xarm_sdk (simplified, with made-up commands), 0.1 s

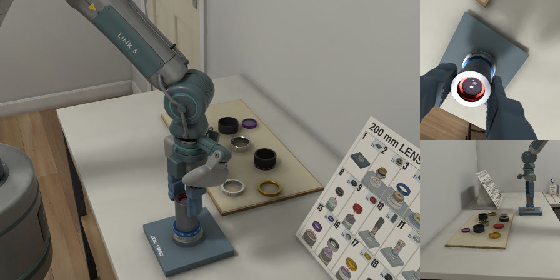R 446 -311 113, 0 0 -100, 27 -96 0, 44. Base. Camera 172 -1038 757, 33 78 -53, 92 -40 0
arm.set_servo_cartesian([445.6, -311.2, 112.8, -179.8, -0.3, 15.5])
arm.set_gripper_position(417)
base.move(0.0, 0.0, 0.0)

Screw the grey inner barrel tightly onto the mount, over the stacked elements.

arm.set_servo_cartesian([439.6, -312.3, 112.4, -179.4, 0.3, 3.4])
arm.set_gripper_position(296)
base.move(0.2, -0.1, 0.0)
